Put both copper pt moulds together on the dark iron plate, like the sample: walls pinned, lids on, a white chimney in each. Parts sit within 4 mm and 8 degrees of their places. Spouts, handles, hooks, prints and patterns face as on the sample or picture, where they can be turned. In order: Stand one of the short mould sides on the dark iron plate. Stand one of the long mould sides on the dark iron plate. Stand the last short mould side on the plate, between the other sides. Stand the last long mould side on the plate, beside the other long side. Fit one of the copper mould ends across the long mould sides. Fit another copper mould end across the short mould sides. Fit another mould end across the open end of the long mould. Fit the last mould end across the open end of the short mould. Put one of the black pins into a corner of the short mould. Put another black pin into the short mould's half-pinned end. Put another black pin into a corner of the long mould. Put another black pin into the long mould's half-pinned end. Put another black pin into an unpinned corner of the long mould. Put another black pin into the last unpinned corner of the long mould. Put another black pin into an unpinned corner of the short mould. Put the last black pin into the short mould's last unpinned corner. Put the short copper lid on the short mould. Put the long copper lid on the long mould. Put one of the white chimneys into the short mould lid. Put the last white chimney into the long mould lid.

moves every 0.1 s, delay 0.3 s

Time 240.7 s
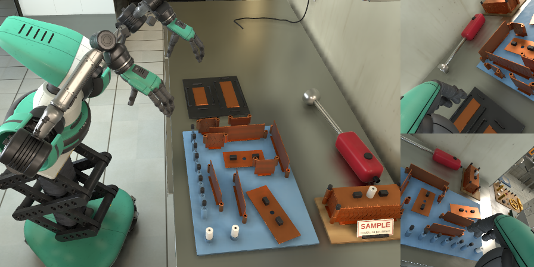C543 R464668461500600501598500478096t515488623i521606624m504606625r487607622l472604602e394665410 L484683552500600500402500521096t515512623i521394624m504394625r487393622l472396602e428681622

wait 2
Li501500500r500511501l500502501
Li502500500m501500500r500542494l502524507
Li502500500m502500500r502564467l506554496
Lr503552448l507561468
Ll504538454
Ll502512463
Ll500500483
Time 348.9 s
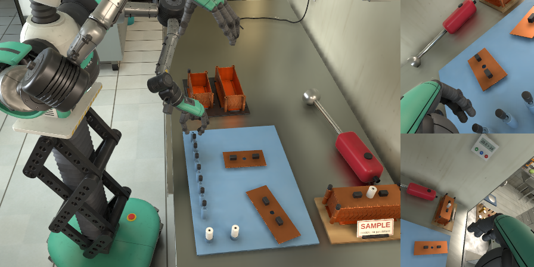C543 R502603445500600500598500482096t515488623i521606624m504606625r487607622l472604602e430604399 L494721492500600499401500489025t515474624i524434626m506434626r490460566l478461560e472650572

Lt500496500i500506500m500506500
Lt500495500
Lt500495500i500505500m500502500
Lt500495500i500505500m500499500
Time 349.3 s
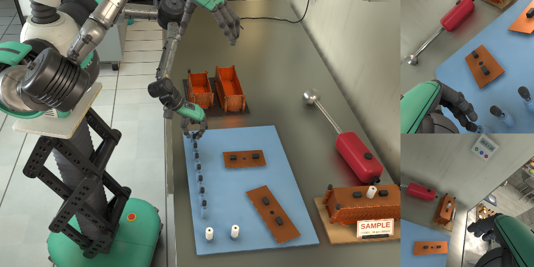C543 R502603445500600500598500482096t515488623i521606624m504606625r487607622l472604602e430604399 L494724492500600499401500489012t515469624i524443625m506442625r490460566l478461560e472651572

Lt500497499i499502499m500503499
Lt500492497i498504498m500506497r500500498l501500498
Lt501491496m499508496r500500497
L499498500i499504498m499507497l501499497
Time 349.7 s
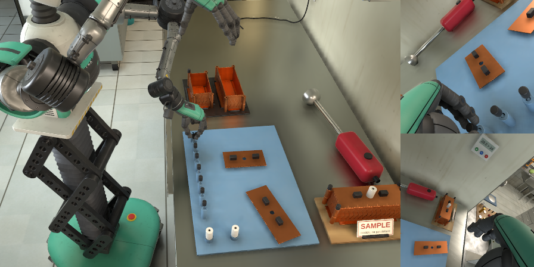C543 R502603445500600500598500482096t515488623i521606624m504606625r487607622l472604602e430604399 L494724492500600499401500489006t515466625i525447626m506443626r490460566l478461560e472651572

L499494500t501491497r500500497
L500488500m500506498r500500497l501500498
L500482499m500505498l500500498
L500471500t500491498r500500497l500500498e501485502
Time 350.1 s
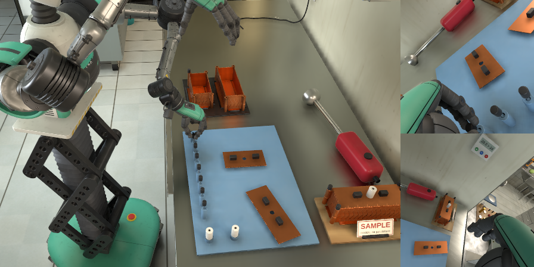C543 R502603445500600500598500482096t515488623i521606624m504606625r487607622l472604602e430604399 L494723492500600499401500489004t516465624i524447625m506444625r490460563l479460557e472651572

L500463501500499500500e501480504
L500464508500497500500r500499497l500499498
L501471518501494500500
L503477535501489500500
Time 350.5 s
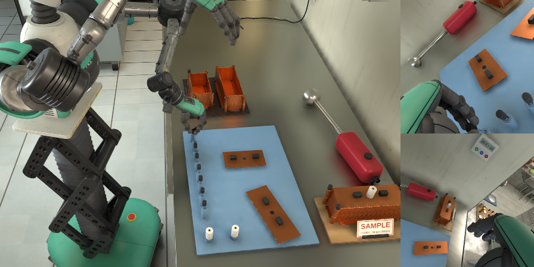C543 R502603445500600500598500482096t515488623i521606624m504606625r487607622l472604602e430604399 L494714492500600499401500489004t516465624i524447625m506445625r490460560l479460555e473645573

L504480550500484500500t500489496i499505498m500506497r499499499l500499498
L505486562500480500500t499491497i499504499r499499499e478492544
L505490566500478500500t499489496i499504498e474493543
L505494568500478500500t499489496i498505498m500507496r500499499e469496543
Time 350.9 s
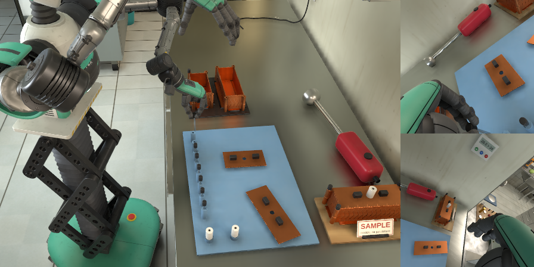C543 R502603444500600501598500482096t515488623i521606624m504606625r487607622l472604602e430604399 L495702502501600500403501477004t516465624i524447625m506445625r490459557l479459553e469641584

L505497568501478501500t500488496m500508496e466500542
L506498568501478501500r500499499e464499538
L506498567501478500500
L506499568501477500500
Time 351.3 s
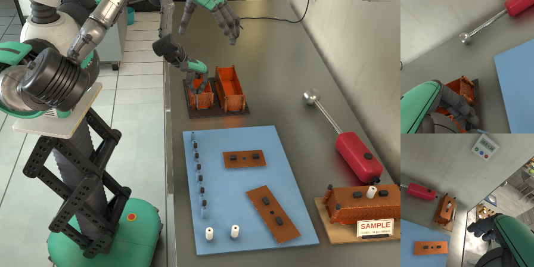C543 R502603445500600500598500482096t515488623i521606624m504606625r487607622l472604602e430604399 L497698530501600499414500448003t515464624i524448625m506444625r490458556l478458551e456639602

L505501568501477500500
L505503566500478500500
L505503561500480500500
L504505550501484500500
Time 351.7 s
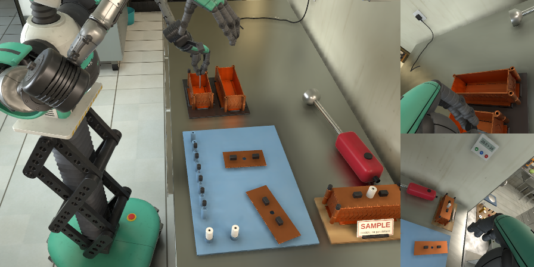C543 R502603445500600501598500482096t515488623i521606624m504606625r487607622l472604602e430604399 L500698558501600499436500424004t515464624i524448625m507444625r490457556l478458551e440640615

L503508538501488500500
L502510522501493500500t500490497i499504499m499508497
L501510509501497500500t499492498i499503499m499506497
L500507502
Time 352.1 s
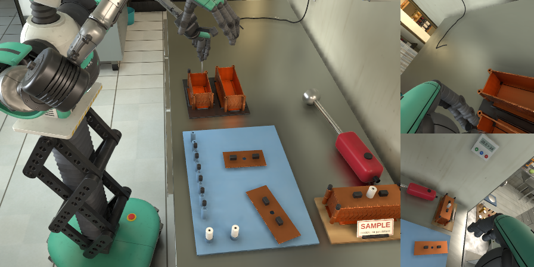C543 R502603445500600500598500482096t515488623i521606624m504606625r487607622l472604602e430604399 L501700582501600499458500409004t515464624i524448625m507444625r490457556l478458551e430641620

hold
hold
hold
L502500506
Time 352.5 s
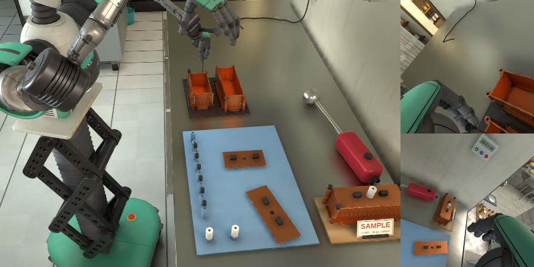C543 R502603445500600500598500482096t515488623i521606624m504606625r487607622l472604602e430604399 L502703586500600500462500407004t515465624i523447625m506444625r490457556l478458551e430641620

L505501512
L507502516
L508503517499500500500
L507503514
L504503510
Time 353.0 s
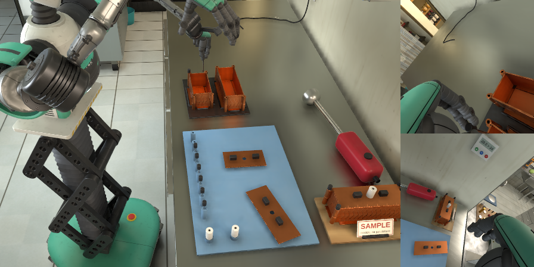C543 R502603445500600500598500482096t515488623i521606624m504606625r487607622l472604602e430604399 L503704589500600500462500408004t515465624i523447625m506444625r490457556l478458551e429641621

L502503505
L500504501
L500505500
L500506500
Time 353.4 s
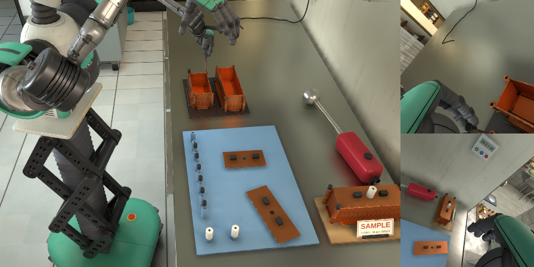C543 R502603445500600500598500482096t515488623i521606624m504606625r487607622l472604602e430604399 L506705595500600499462499407004t515465624i523447625m506444625r490457556l478458551e428642621

L500505500
L500504500
hold
hold
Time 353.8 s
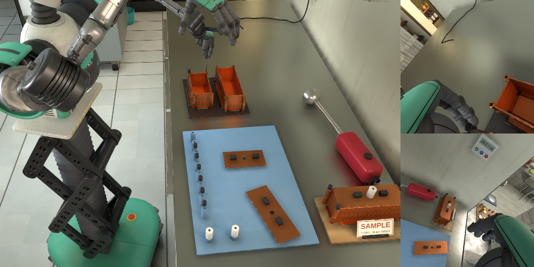C543 R502603445500600500598500482096t515488623i521606624m504606625r487607622l472604602e430604399 L506707595500600499462500408004t515465624i523447625m506444625r490457556l478458551e428642621

hold
L500504500
L500510500
L500517500
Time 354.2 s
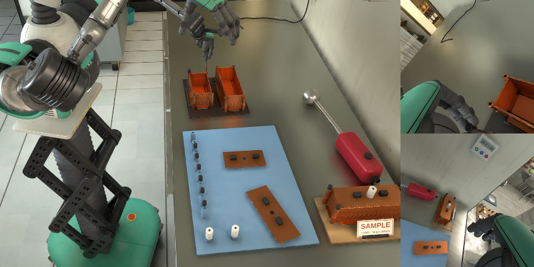C543 R502603445500600500598500482096t515488623i521606624m504606625r487607622l472604602e430604399 L506708595500600499462500408004t515465624i523447625m506444625r490457556l478458551e428642621

L500521500
L500523500
L499522500e508501497
L499517500
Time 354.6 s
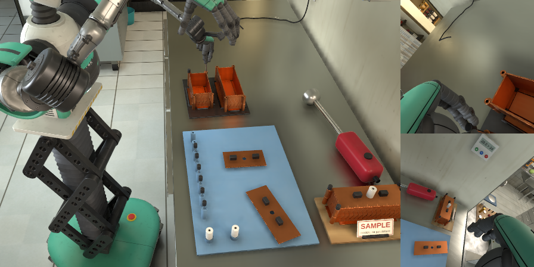C543 R502603445500600500598500482096t515488623i521606624m504606625r487607622l472604602e430604399 L506715595500600499462500408004t515465624i523447625m506444625r490457556l478458551e430643620

L500511500
L499506500
L500502500
hold
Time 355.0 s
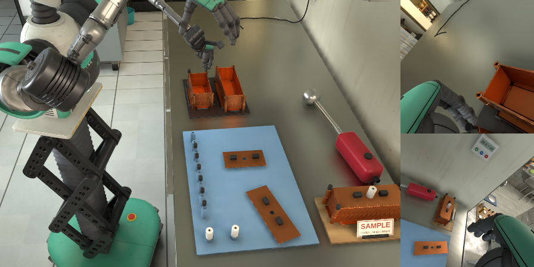C543 R502603445500600500598500482096t515488623i521606624m504606625r487607622l472604602e430604399 L506722595500600499462500408004t515465624i523447625m506444625r490457556l478458551e432643619

hold
L500500500t499494498i500502499m500504498
L500501500t500498500i500501500m500502500
L500500500t500501500i500499500m500499500
L499498500t500501500m500499500
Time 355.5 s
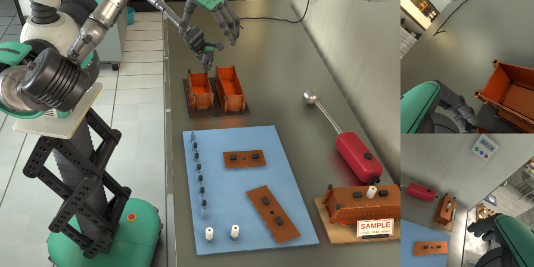C543 R502603445500600500598500482096t515488623i521606624m504606625r487607622l472604602e430604399 L506723595500600499462500408004t515465624i524447625m506444625r490457556l478458551e432644619

L499492500t500502500i500498500m500498500
L500485499t500502500i500497500m500498500
L500479497t500506500i500492500m500494500r500501501l500501501
L499477492500502500500t500510500i500486500m500489499r500503503l500500503
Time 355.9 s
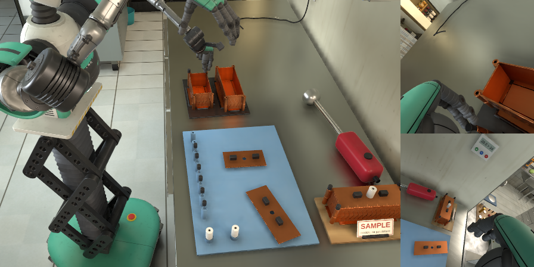C543 R502603445500600500598500482096t515488623i521606624m504606625r487607622l472604602e430604399 L506722595500600499462500408008t515467624i524446625m506442626r490457556l478458551e432643619

L498480479501506500500t500511500i500485500m500487500r500502506l500501504
L497484464501510500500t500507500l501503504
L496489449500514500500r500500503l501502505
L495493439500516500500r500500502
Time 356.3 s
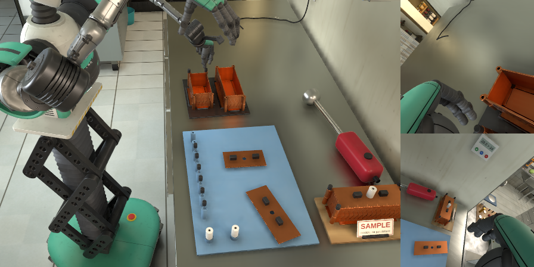C543 R502603445500600500598500482096t515488623i521606624m504606625r487607622l472604602e430604399 L505713591501600500459500409028t515476625i524433625m506432625r490460559l478459554e430642620

L494497435500517500500r500500502e531500483
L494499435500517501500r500500502l500500502e534498480
L494500435500518500500r500500502e535500476
L493502434499518500500r500500502e535504472
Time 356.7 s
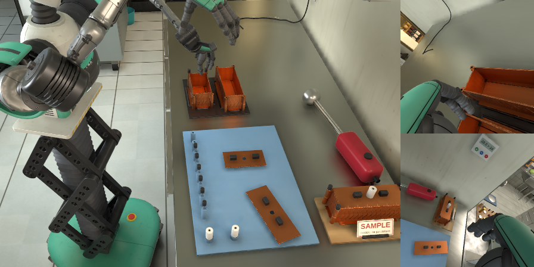C543 R502603445500600500598500482096t515488623i521606624m504606625r487607622l472604602e430604399 L503710567501600500440501420036t515479625i524428625m506427626r490460563l479461558e440643615

L494502434499517500500r500500502e536503467
L494503435499517501500e534503465
L494503436500518500500e532504460
L494504435500518500500e529506459
